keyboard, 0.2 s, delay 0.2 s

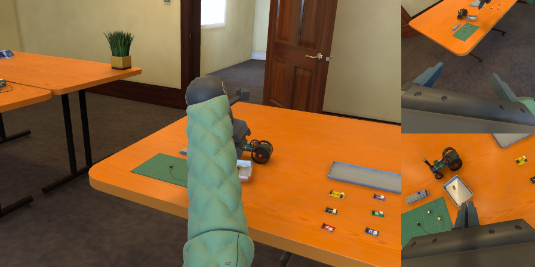R 92 363 825, 37 81 45, 78 0 -63, 4. L -545 228 786, 76 60 23, 4 31 -95, 110. Camera 466, 1 35 93, 100 -1 0

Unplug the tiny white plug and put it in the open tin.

R> d5 f18 w21 x4
